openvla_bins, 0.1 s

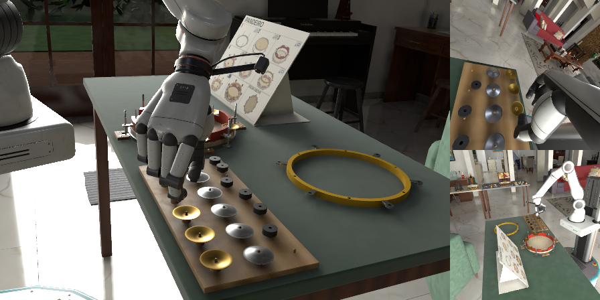R -66 69 764, -7 92 39, -24 37 -90, 28, tips 23 32 155, 23 101 156, 9 62 105, -14 57 94, -30 55 84. Base. Camera 426, 6 -92 -38

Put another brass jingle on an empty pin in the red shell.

127 133 130 128 128 128 52 128 128 128 128 128 128 128 128 128 128 128 128 128 128 128 128 128 128
